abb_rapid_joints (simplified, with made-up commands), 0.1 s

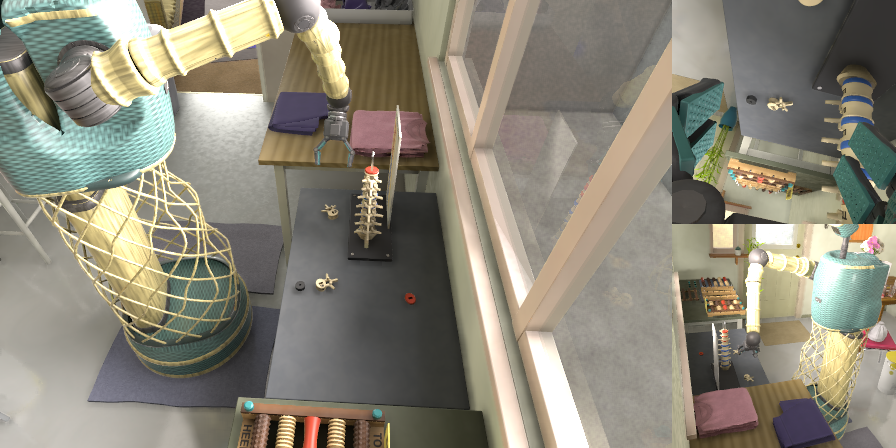R joints 109 -3 31 90 119 75 -5, 678 -68 242, -20 -62 -76, 95 -30 0, 98. Torso joints 814. Base. Camera 462 -1223 1171, 13 68 -72, 98 -19 0
MoveAbsJ [109.1,-3.2,30.9,90.3,119.0,74.7,-4.9], v10, fine, tool0;
g_MoveTo 97.6;
Set_torso [814.1];
Set_base [0.0,0.0,0.0];

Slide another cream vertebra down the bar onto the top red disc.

MoveAbsJ [105.7,-2.9,30.8,85.8,123.1,75.8,-0.7], v200, fine, tool0;
Set_base [0.1,0.0,0.0];
